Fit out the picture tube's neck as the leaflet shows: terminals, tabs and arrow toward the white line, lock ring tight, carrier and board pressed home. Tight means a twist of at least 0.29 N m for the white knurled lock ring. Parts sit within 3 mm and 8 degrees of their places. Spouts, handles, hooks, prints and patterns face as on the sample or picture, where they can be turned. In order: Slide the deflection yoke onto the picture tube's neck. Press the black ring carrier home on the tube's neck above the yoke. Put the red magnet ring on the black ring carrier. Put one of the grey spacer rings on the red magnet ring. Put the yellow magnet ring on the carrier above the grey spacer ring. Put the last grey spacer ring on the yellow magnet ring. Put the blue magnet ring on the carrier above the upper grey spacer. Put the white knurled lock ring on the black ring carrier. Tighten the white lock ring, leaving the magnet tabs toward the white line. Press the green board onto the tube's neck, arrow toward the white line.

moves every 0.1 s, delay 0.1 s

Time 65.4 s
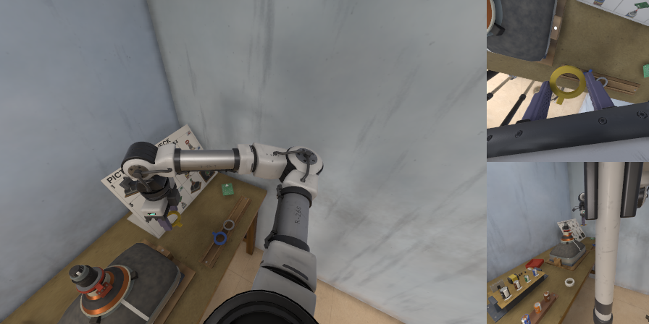C541 R444612321500600500497500600052e531567334 E513541

R464474462500497500500e456465505
R464475461500497500500e455461501
R463476461500497500500
R463479461499497501500
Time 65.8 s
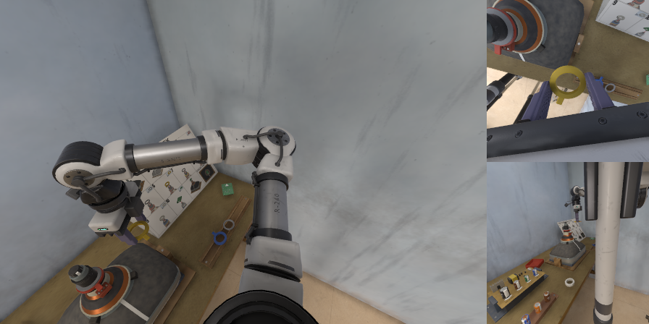C541 R429601306500600501493499600052e512553336 E513541

R465483464499497501500
R468487466500497501500
R473494471500497500500
R478502477500497500500
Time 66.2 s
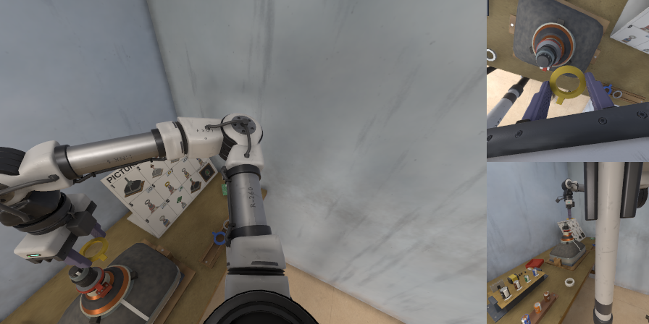C541 R415595291499600500489500599052e493548333 E513541

R486508487
R493510494
R498508498
hold
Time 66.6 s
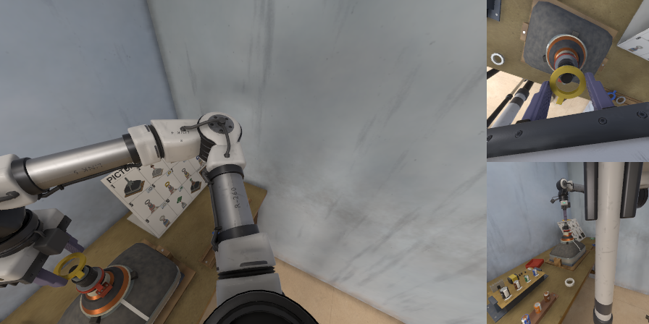C541 R410598286499600500487500599052e488548333 E513541

hold
hold
R501505500499500505500
R502511500499500510500
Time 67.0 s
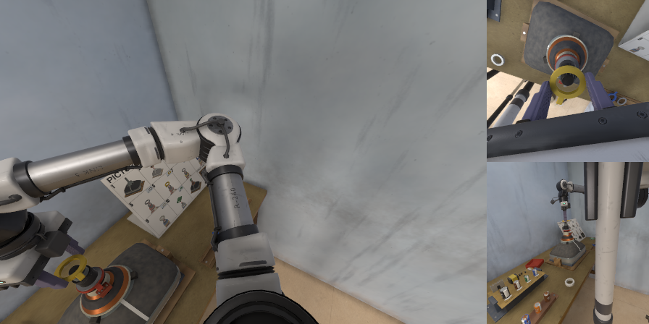C541 R410598286499600500487500599052e489549333 E513541

R503515500498500512500
R502515500498500510500
R500512499499500506500
R499508499
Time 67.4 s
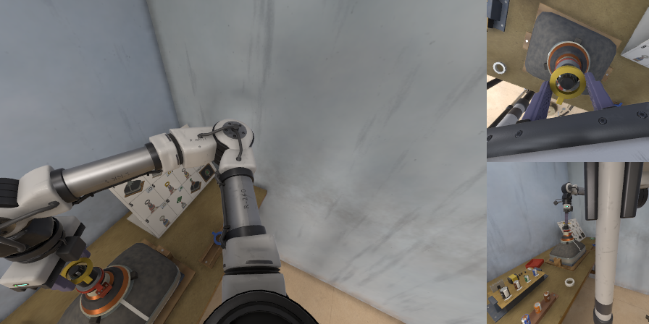C541 R411604286484599498487500599052e497555336 E513541

R498504500
R497502500
R498503500500500498500
R499504500500500496500
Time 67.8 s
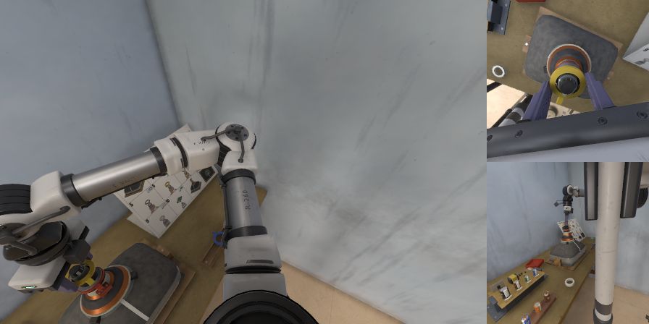C541 R410606286484599498487500599052e496555336 E513541

R500506500501500491500
R500505500502500487500
R500503500502500489500
hold
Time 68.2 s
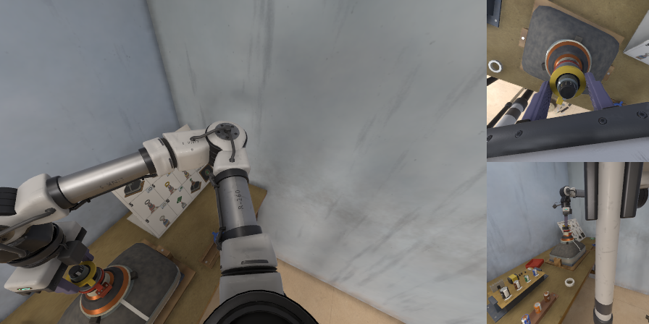C541 R410608286497600500487500599052e488553334 E513541

R501500500
hold
hold
R500506500
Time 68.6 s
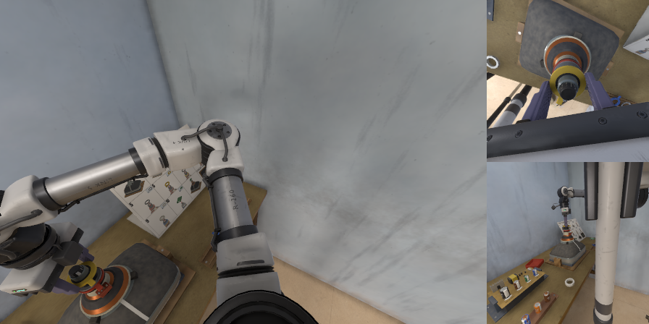C541 R411608286499600500487500599052e488553334 E513541

R500511500
R500515500
R500513500500499500511
R500509500
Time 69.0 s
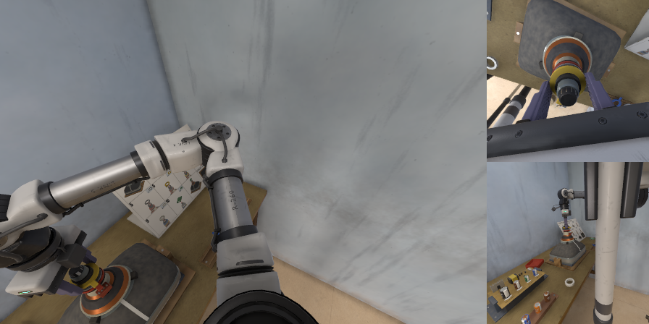C541 R411612286499600500487500599052e488555334 E513541

hold
hold
hold
hold
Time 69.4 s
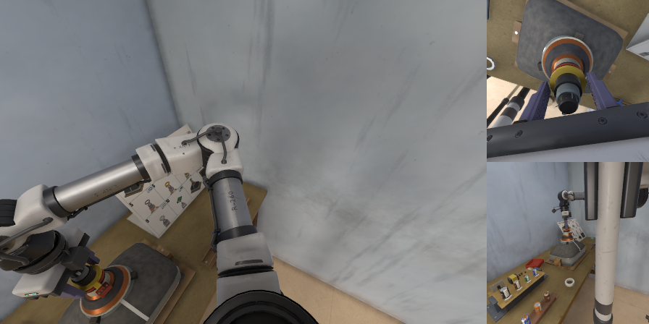C541 R411614286499600500486500599063e488555334 E513541

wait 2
R500492500
R500483500
R500472500e501491498
R501467501500500500504
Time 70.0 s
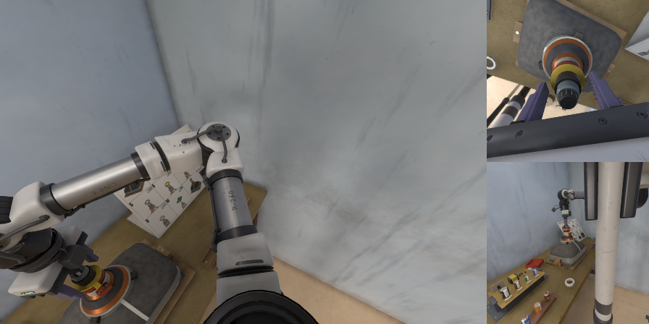C541 R411609286499600500486500599063e488553334 E513541

R504468503
R508474507
R517484515500499500500
R525493523
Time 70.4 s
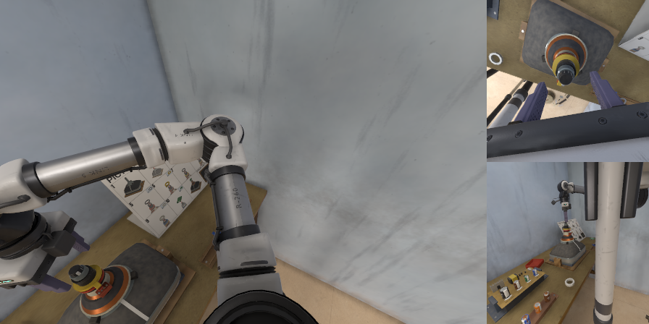C541 R413597288499600500486500599067e493549334 E513541

R534503531
R540510535500499499500
R542517537
R541522536
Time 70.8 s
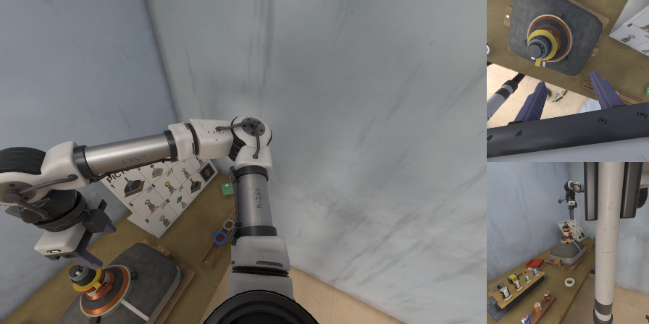C541 R427599300499600500485500599067e513553336 E513541

R540527535e551526497
R539530534500499500500
R538532533
R537533532500499500500
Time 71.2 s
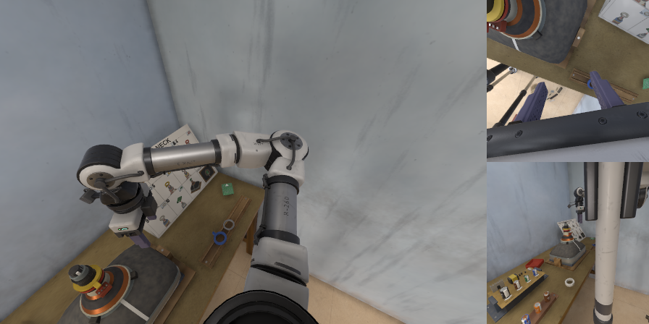C541 R443610314499600500484500599067e534564333 E513541

R536535532500499499500
R535536531
R535537531
R535537531500499500500
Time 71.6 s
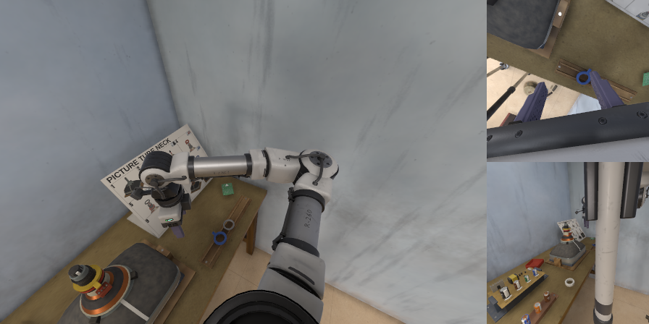C541 R458625327500600499483500598067e550573327 E513541

R534538531
R533538530
R532539529501499500500
R532540528e519519483
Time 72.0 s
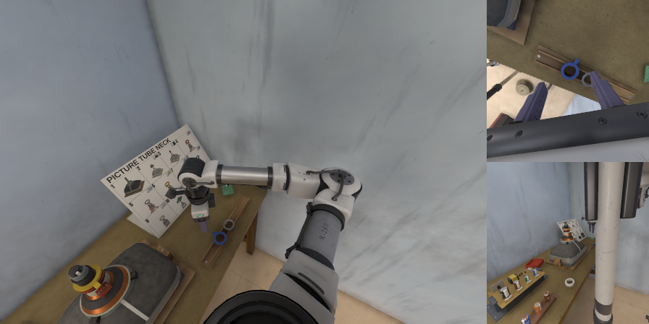C541 R472640340499600499482501598067e561580319 E513541

R530541527e515520485
R527541524500499499500e511519488
R521537519
R514531513
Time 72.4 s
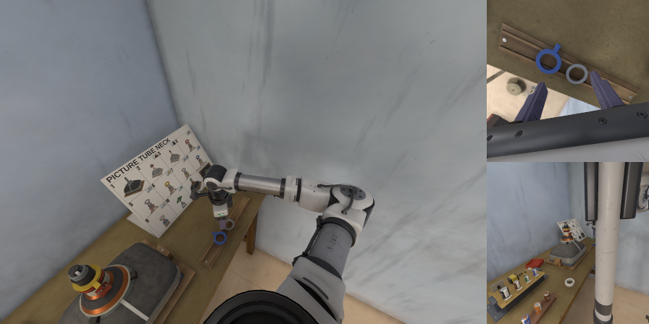C541 R484657350500600500480500598067e566588314 E513541

R508523507
R504516503
R502509501
hold
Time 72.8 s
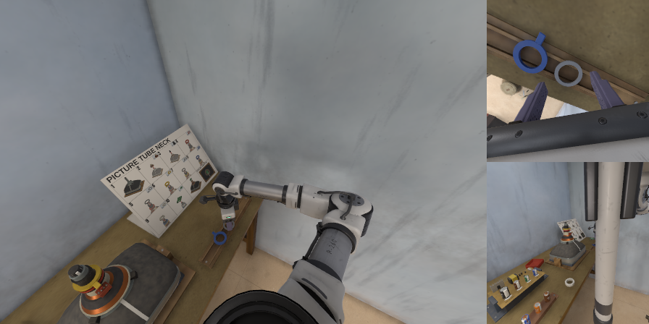C541 R487666353500600500480500598067e566591313 E513541

hold
hold
R499503501
R499507501
R499511500
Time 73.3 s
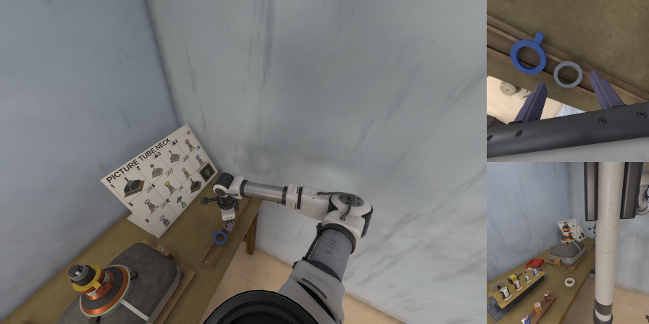C541 R487667353500600500480500598067e566591313 E513541

R500512500
R500511500
R500509500
R500506500
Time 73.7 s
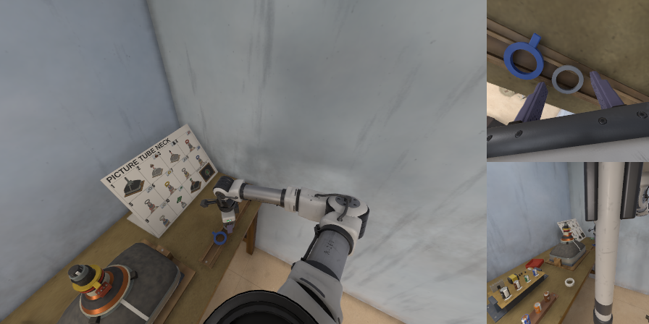C541 R487671353500600500480500598067e565593313 E513541

R500504500
hold
hold
R500500500500500500472
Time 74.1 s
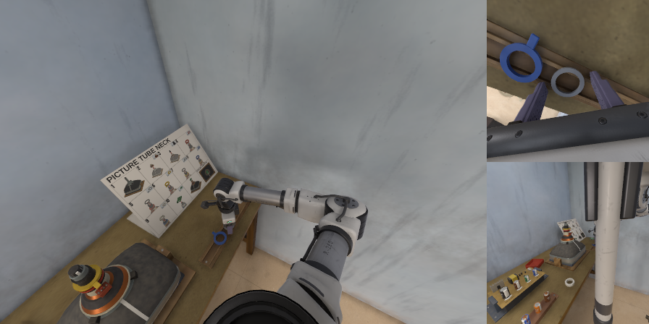C541 R487673353500600500480500598067e565594313 E513541

hold
hold
hold
hold
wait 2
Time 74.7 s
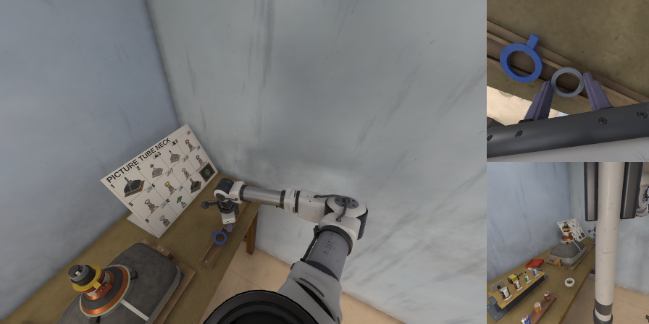C541 R487673353500600500480500598047e565594313 E513541

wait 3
R500493500
R499485499
R495474496
R491467492
R484459486e497485506
